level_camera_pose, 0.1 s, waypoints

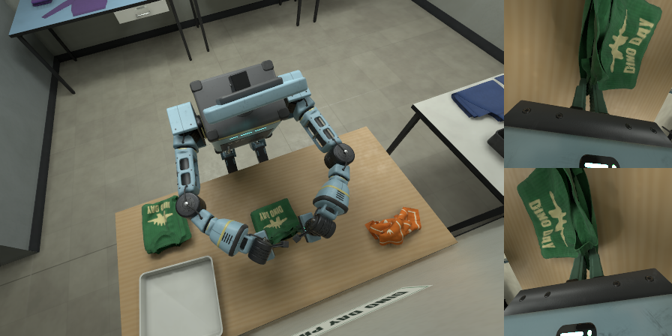R -10 1046 213, 11 93 34, 35 28 -89, 7. L 138 1050 270, -28 94 21, -28 -28 92, 8. Base. Camera 1131, -6 87 49, 100 7 0
R497761303511593534535528411007 L534763317472594521472472592008 B500500500

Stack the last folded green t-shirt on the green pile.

R497759304511593535534530411007 L534761318472593522472470591004
